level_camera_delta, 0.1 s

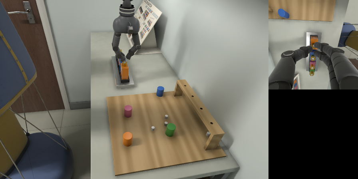R -20 373 723, 0 100 -1, -98 -1 -17, 3, tips 0 -14 176, 15 12 178, -15 12 178. Base. Camera 531, 3 62 78, 100 -5 0

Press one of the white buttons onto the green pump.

R500501500500500500503t500499501i500501500m500501500 B500500500
